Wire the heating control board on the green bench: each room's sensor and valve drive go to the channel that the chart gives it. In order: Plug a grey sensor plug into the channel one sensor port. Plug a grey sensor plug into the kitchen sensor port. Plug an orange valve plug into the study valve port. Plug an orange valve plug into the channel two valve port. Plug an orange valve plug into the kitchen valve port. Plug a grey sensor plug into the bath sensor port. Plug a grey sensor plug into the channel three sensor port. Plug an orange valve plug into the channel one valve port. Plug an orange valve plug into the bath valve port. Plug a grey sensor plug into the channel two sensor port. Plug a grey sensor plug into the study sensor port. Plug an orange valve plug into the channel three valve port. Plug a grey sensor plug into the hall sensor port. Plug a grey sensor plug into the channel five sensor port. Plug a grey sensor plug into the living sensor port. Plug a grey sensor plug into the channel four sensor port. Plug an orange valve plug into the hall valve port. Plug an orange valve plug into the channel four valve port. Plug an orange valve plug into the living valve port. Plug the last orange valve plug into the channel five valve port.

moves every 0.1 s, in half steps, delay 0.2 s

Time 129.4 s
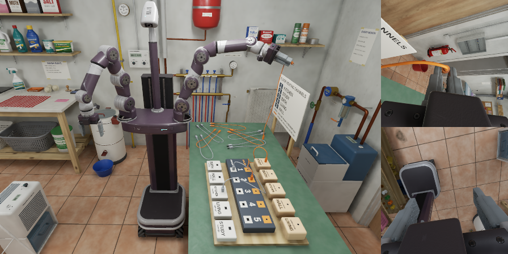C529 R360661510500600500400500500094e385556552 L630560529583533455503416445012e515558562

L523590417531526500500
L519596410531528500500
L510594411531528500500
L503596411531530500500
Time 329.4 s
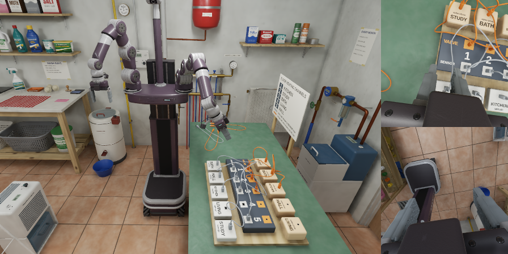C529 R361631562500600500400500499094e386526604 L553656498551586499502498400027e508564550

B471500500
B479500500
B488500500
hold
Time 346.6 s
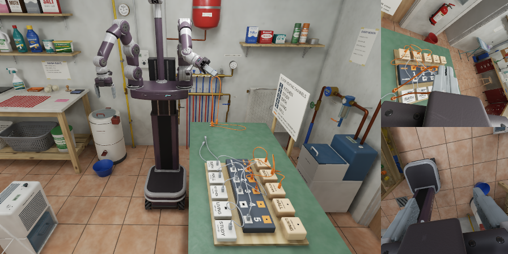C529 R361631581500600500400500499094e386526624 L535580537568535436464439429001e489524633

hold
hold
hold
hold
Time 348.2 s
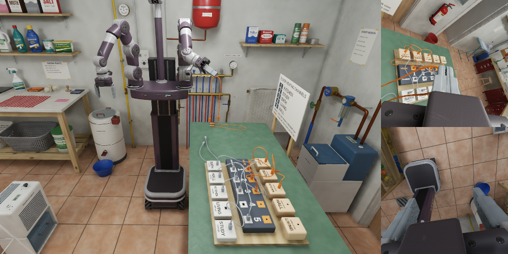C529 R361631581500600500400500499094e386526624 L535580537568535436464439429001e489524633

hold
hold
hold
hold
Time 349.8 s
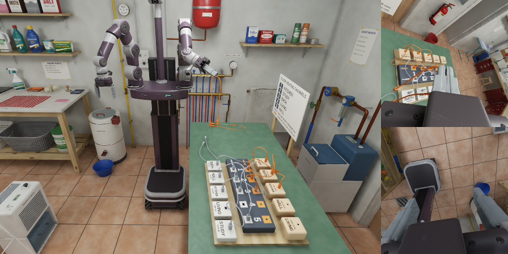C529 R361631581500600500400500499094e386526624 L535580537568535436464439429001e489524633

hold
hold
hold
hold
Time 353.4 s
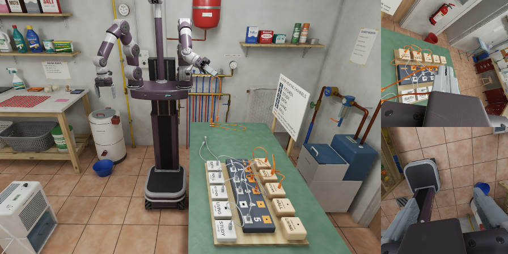C529 R361631581500600500400500499094e386526624 L535580537568535436464439429001e489524633

hold
hold
hold
hold
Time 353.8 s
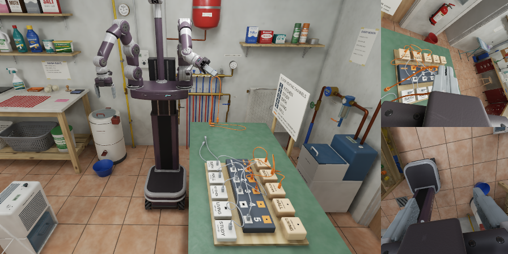C529 R361631581500600500400500499094e386526624 L535580537568535436464439429001e489524633

hold
hold
hold
hold
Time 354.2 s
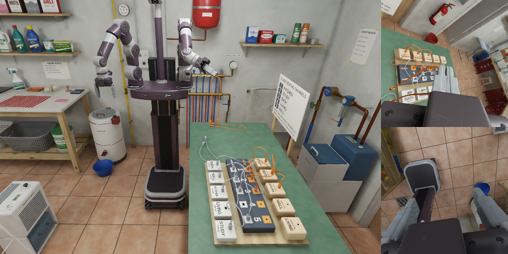C529 R361631581500600500400500499094e386526624 L535580537568535436464439429001e489524633

hold
hold
hold
hold
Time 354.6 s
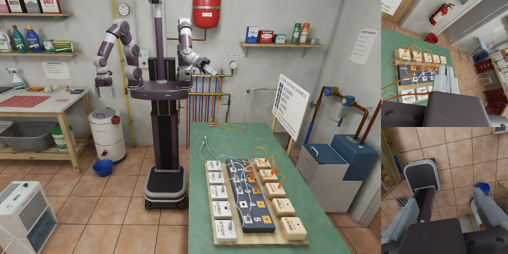C529 R361631581500600500400500499094e386526624 L535580537568535436464439429001e489524633

hold
hold
hold
B505500500
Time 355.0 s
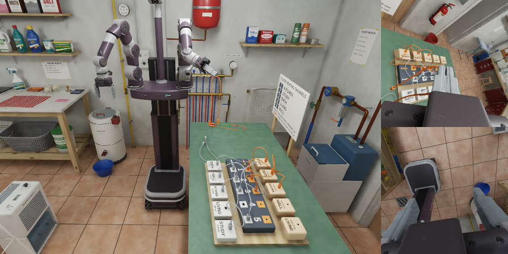C529 R361631581500600500400500499094e386526624 L535580537568535436464439429001e489524633

B518500499
B533500499
B542500499
B541500499
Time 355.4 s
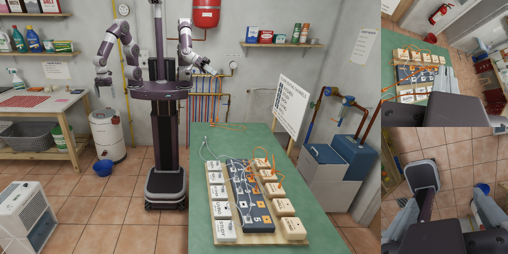C529 R361630578500600499400500500094e386526621 L534579535568534435464439430001e489524630

B532500499
B516500499
hold
hold
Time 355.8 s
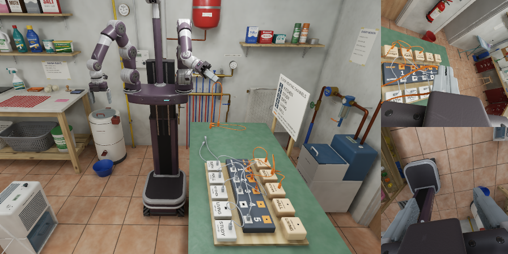C529 R361631558500600501400500500094e386526605 L534581513568536436464440429001e489524614

hold
hold
hold
hold
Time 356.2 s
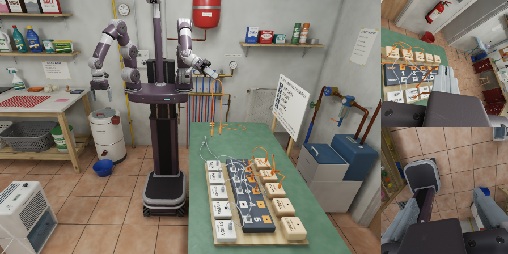C529 R361630564500600499400500500094e386526605 L534579519568535435464439430001e489524614

hold
hold
hold
hold
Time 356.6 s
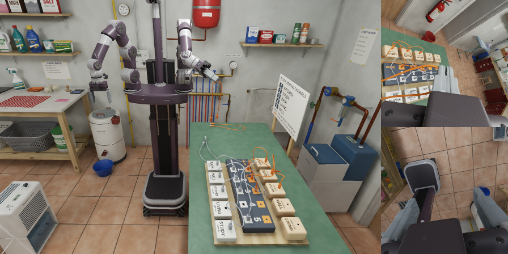C529 R361631560500600500400500500094e386526604 L534580516568535435464439429001e489524613

hold
hold
hold
hold
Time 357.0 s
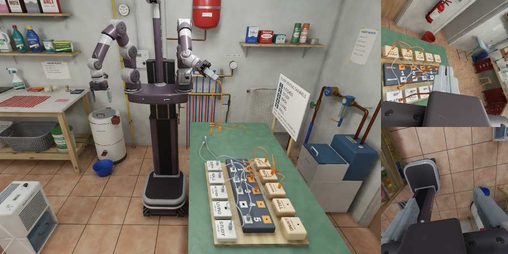C529 R361631561500600500400500500094e386526604 L534580517568535435464439429001e489524613

hold
L521508527502496496500
L546518551505490492500
L565528570508486490500
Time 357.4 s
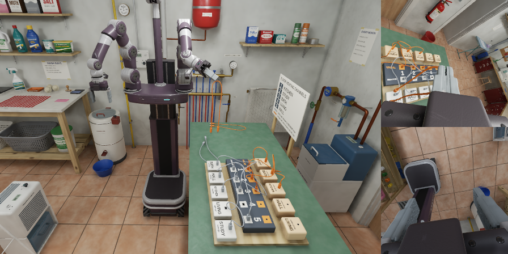C529 R361631561500600500400500500094e386526604 L534580517568535435464439429001e489524613

L573534579510484489500
L577538584512482490500e500500500
L578536586515482490500e502500496
L578538586519482493500e505500492
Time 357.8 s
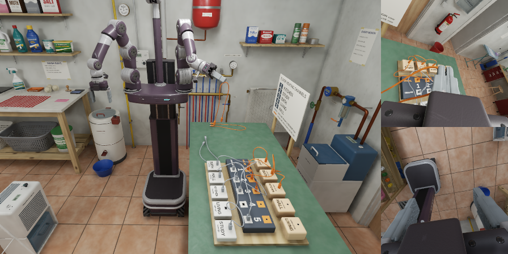C529 R361631561500600500400500500094e386526604 L548586532576533444467446422001e489525616

L576538587520482494500e509504487
L576538587520482494500e514504484
L576538587518482495500e522506479
L577540589519482497500e530506476
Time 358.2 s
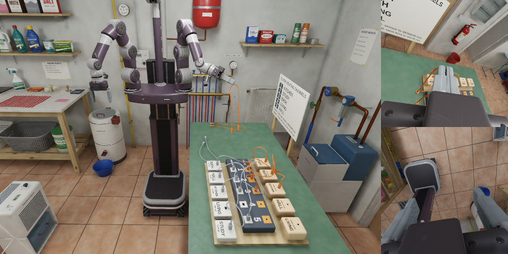C529 R361631561500600500400500500094e386526604 L564594549583535458474459413001e489525615

L576538587518482498500e537506477
L576538587517484501500
L575540585517484501500
L572544585517484504500
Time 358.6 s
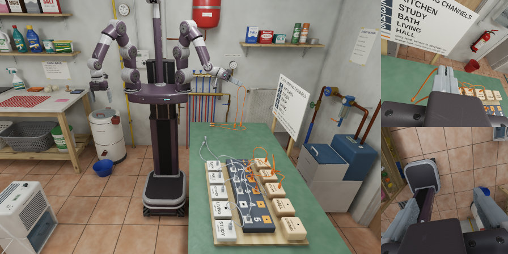C529 R361631561500600500400500500094e386526604 L578602564588538471482469406001e495526610

L571550578516484507500
L565568566513486513500
L554586544509488518500
L534600509507492522500
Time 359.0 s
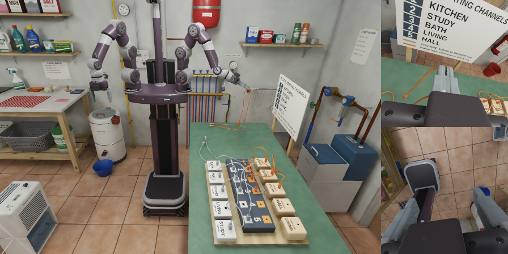C529 R361631561500600500400500500094e386526604 L596613583588545486494481402001e507529607

L519602474503494524500
L508588438499498522500
L501568412497500518500
L498554400496502517500
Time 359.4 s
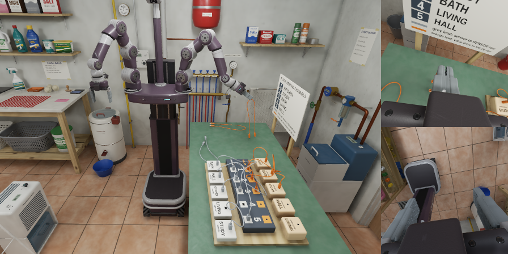C529 R361630562500600500400500500094e386526604 L603631584582557492501485401001e524537601

L499548394495502515500
L502548395497502514500
L502554397498504515500
L500562403501502516500
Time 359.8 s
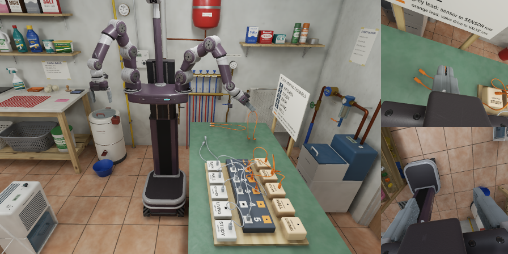C529 R361631561500600500400500500094e386526604 L603644564574567491503483401001e531545588

L499566408503502517500
L500572413506502517500
L498578418506502517500
L498586426509502518500
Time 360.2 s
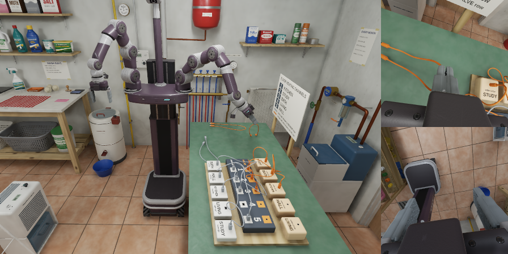C529 R361631561500600500400500500094e386526604 L604657544566575491504485401001e536557575

L498592433510502520500
L497596443511502517500
L496596455510502515500
L494588468506502510500
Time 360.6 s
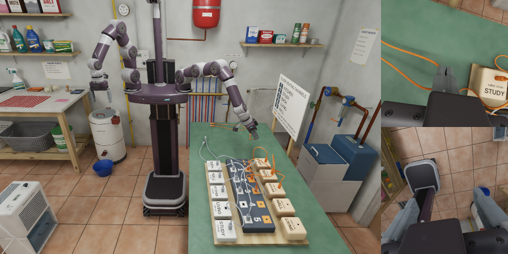C529 R361631561500600500400500500094e386526604 L604678526553585498506494400001e541575563

L495576477503502505500
L498560485501502502500
L497550492499500503500
L497538495
